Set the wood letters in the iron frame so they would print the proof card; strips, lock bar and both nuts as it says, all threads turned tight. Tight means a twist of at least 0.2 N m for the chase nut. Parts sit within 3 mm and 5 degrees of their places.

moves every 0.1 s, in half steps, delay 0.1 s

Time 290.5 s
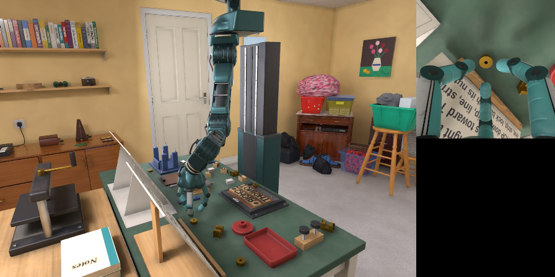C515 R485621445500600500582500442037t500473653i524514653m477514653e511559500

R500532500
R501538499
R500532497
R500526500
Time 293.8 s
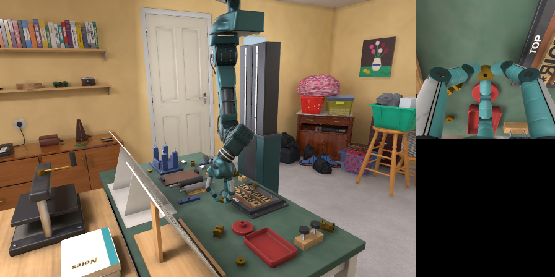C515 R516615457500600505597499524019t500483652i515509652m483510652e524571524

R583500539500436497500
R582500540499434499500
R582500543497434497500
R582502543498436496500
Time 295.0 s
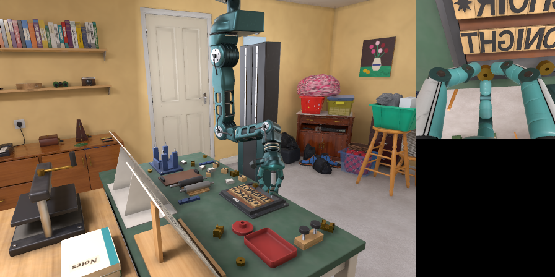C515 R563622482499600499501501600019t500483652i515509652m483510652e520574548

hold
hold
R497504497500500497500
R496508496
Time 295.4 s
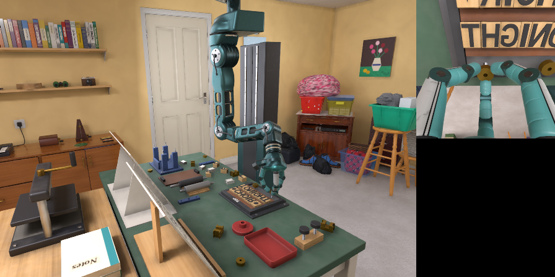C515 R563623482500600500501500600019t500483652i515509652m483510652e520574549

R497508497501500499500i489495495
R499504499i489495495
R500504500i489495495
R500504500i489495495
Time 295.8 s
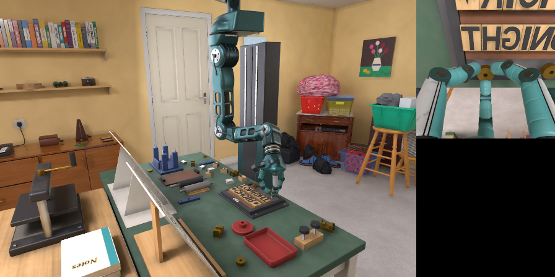C515 R563624482501600500500500600019t500483652i515509652m483510652e520574549

R500504500i489495495
Ri489495495
R500502500i489495495
Ri489495495
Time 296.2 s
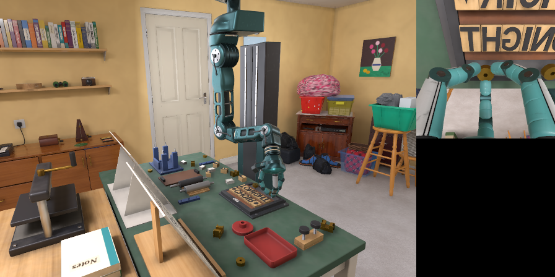C515 R563625482501600500500500600019t500483652i515509652m483510652e520574549

Ri489495495
Ri489495495
Ri489495495
R500504500i489496495
R500508500i489496495
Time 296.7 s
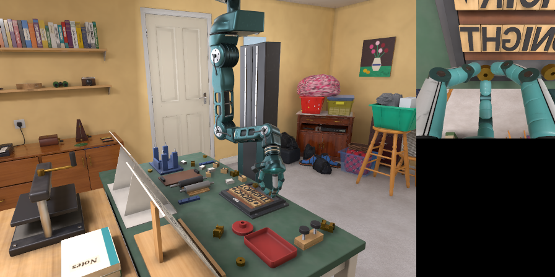C515 R563625482501600500500500600019t500483652i515509652m483510652e520574549

R500510500i489496495
R500508500i489496495
Ri489496495
R501502499i489496495
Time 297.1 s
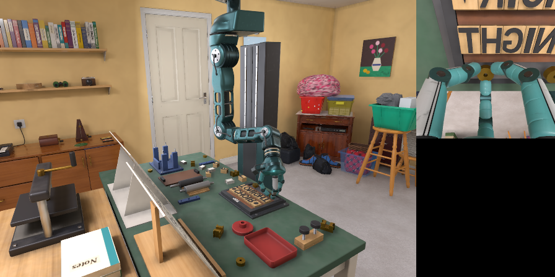C515 R563627482501600500500500600019t500483652i515509652m483510652e520574549

Ri489496495
Ri489496495
R500498500i489496495
R500482500i489496495
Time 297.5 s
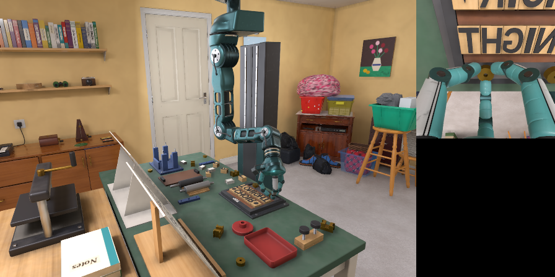C515 R563627482501600500500500600019t500483652i515509652m483510652e520574549

R499464499500502500500i489496495
R488462492501514501500i489496495
R472470483501530501500i489496495
R453474472504548501500t500507496i491497496m509494495
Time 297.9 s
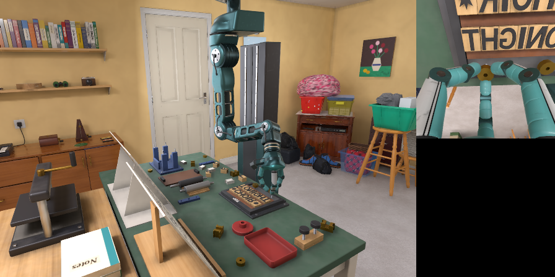C515 R561620481501600501507499600019t500483652i515509652m483510652e520574548

R437474463504560501500t500506497i492498497m508495496
R428478458504564501500i492498497m509494496
R424488456503564503500t500507497i491497496m510494495
R421496457504566504500t500508496i489496495m511493494
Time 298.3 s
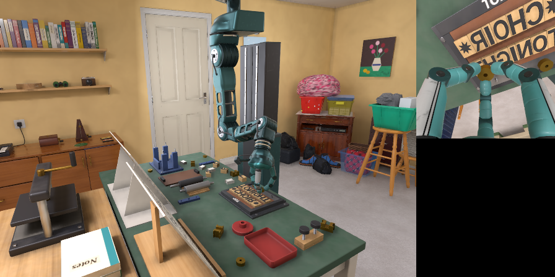C515 R548616473502600503548496588020t500483652i516509653m483510652e524574543

R418500457504566504500i488496495m512493494
R418500457503566503500i488496495
R418500457503566503500i489496495
R418500457503564503500i489496495
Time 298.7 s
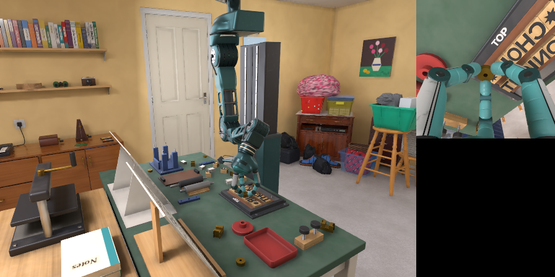C515 R529616463503600506587495550019t500483652i515509653m483510652e525572530

R418500457502564504500i489496495
R417498458502566504500i489496495
R414498461500566503500i489496495
R413504463500564503500i489496495
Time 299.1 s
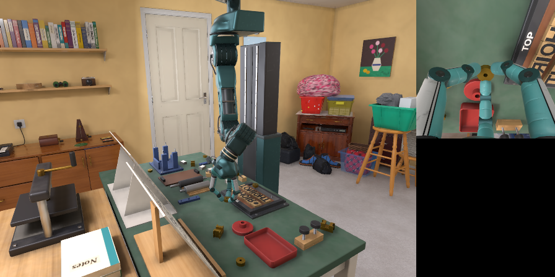C515 R511616454504600505600496504019t500483652i515509653m483510652e522568517

R414510464499564504500i489496495
R414520467498564506500i489496495
R416530471496562507500i489496495
R429530480495552506500i489496495
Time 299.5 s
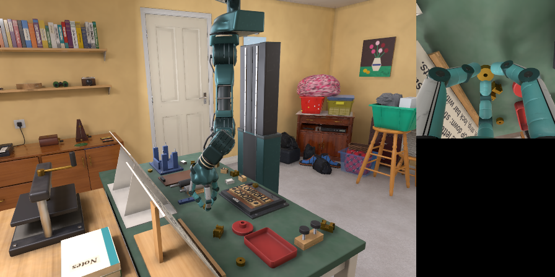C515 R495619448503600503593498463019t500483652i515509653m483510652e517564507

R447522488493538507500i489496495
R471512493496522504500i489496495
Ri489496495
Rt500505498i492498497m508495496
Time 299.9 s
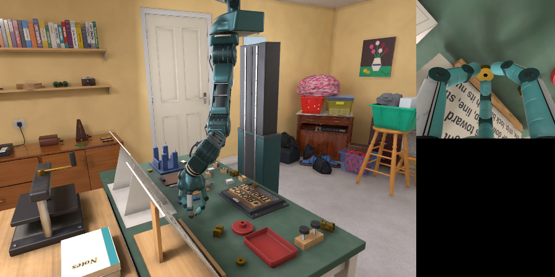C515 R485623445500600499581499442019t500483652i515509653m483510652e511559500

Ri492498497
R501502501i492498497m509494496
R500516500i492498497
R500528500i492498497
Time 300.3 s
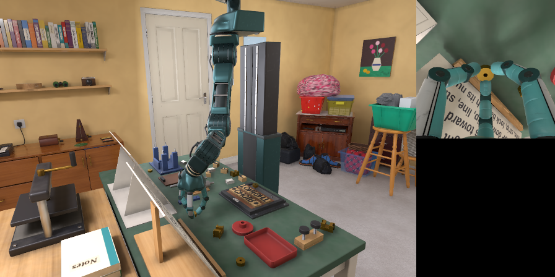C515 R485624445500600500582500442020t500482652i516509653m483510652e511559500

R500530500i492498497
R500524500i492498497
R500518500i492498497
R500512500i492498497
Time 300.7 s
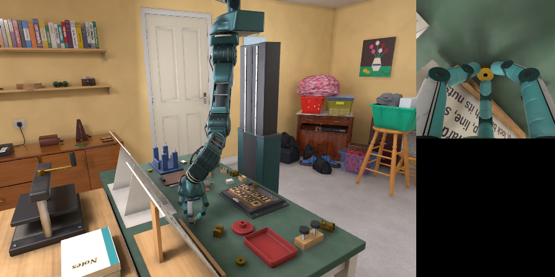C515 R485630445500600499582500442020t500482652i516509653m483510652e511558499

Ri492498497
Ri492498497
Ri492498497
Ri492498497
R500500500t500504499i494499498m507496497
Rt500501499i498500499m502498499
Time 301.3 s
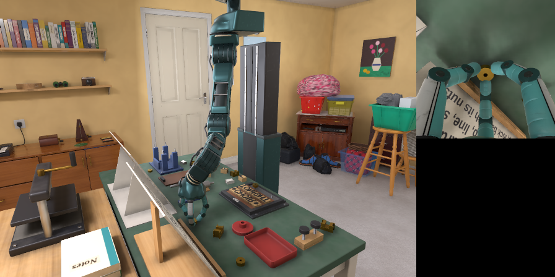C515 R485631445500600499582500442020t500482652i516509653m483510652e511558499

Rt500499500i501500500m499500500
Ri501501500m499501500
Rt500498500i502501500m498501500
Rt500498500i502501500m498501500
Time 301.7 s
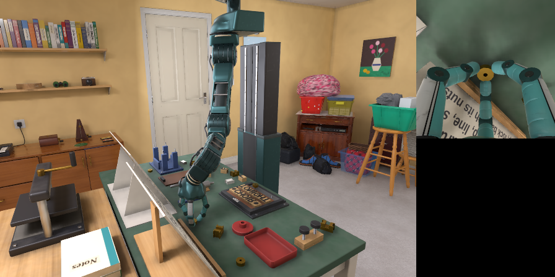C515 R485631445500600499582500442024t500480652i517510653m481511652e511558499

Rt500496500i504502500m497502500
Ri504502500
Rt500497500
hold
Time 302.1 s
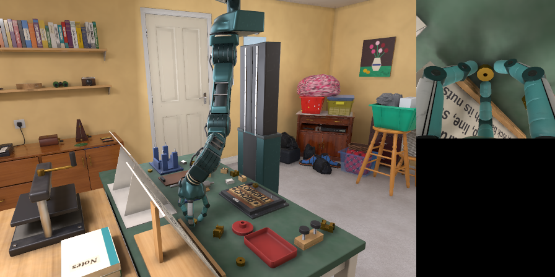C515 R485631445500600499582500442032t500476652i521512653m479512652e511558499

hold
Rt500499500
Ri500500499
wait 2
R500476500
R499452499t500498500i502501500m498501500
R487442494500498506500
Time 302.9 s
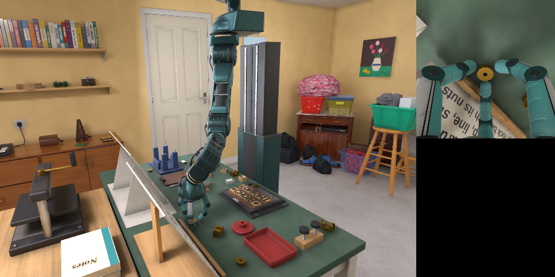C515 R485627445500600499582500442033t500475652i521512652m478512652e511559500

R474438487503496511500
R459420477505494515500
R447402469505492518500
R439396467505492518500
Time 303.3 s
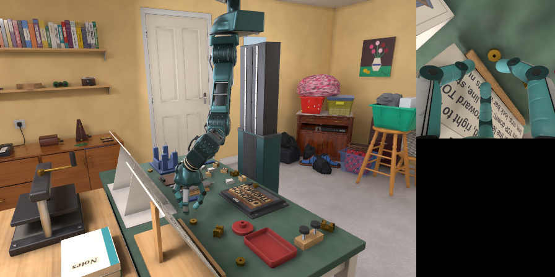C515 R479612442492600501583508445037t500473652i523513652m477513653e510555495

R436396470505490515500
R433396476506490514500
R434394481506492511500
R433394486507494507500
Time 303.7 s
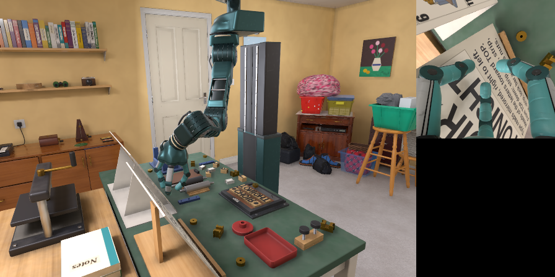C515 R465590436481598504585519452037t500473652i523513652m477514653e505547487

R429396493506496502500
R419402501505500497500
R410412508504504493500
R398432522500508484500
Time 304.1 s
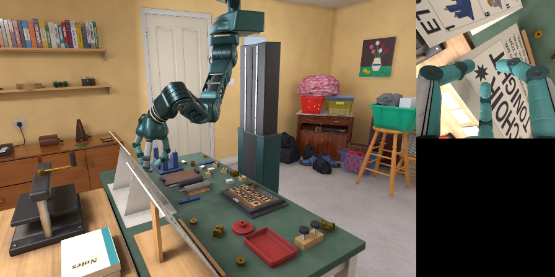C515 R451571435480598508586521454037t500473652i523513652m477514653e498538482

R390456536500512479500
R389484556497512476500
R392504570493506478500
R398518578489500482500
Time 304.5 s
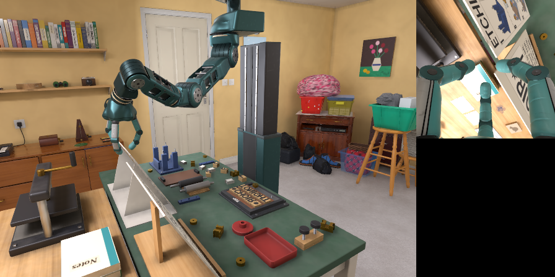C515 R426561444497600508585507447037t500473652i523513652m477514653e475524484

R406522582488496487500
R413528589488492489500
R420534593487490491500
R425538597485490492500
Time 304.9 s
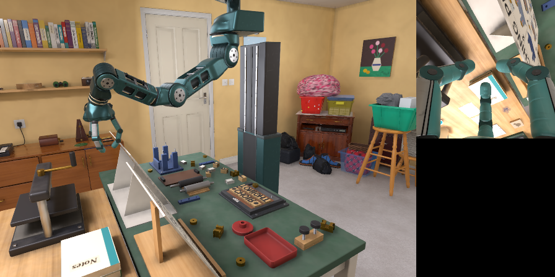C515 R407566462507600500587494451037t500473652i523513652m477514653e463528498

R427540601487488494500
R427534601487488497500
R427530601487490497500
R432538600490490496500
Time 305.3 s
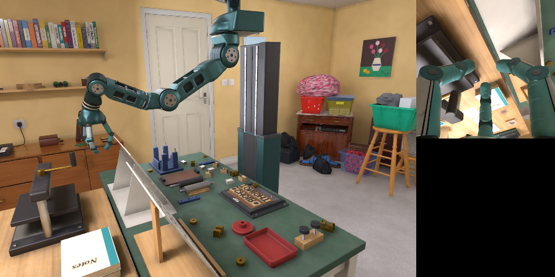C515 R392574483513599491590485459037t500473652i523513652m477514653e455532514

R439546601490488496500
R441552600491486498500
R442552598491486498500
R452554594493488499500
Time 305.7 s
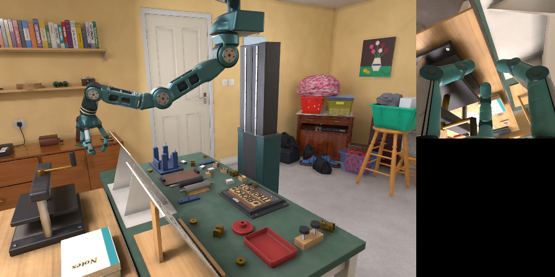C515 R379584504517597486593479469037t500473652i523513652m477514653e447528528

R463558587493492502500
R474558589495496503500
R483552600493500505500
R499558603495502506500
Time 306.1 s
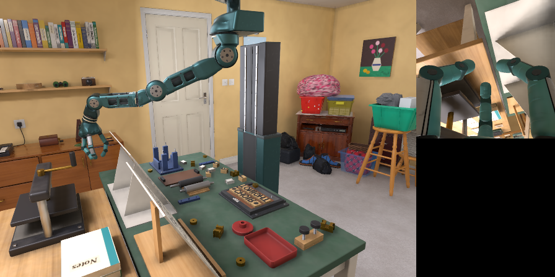C515 R372596523518597482594477475037t500473652i523513652m477514653e442523540

R520574598498506506500
R538584587501508508500
R549586581504510514500
R551572566507510517500
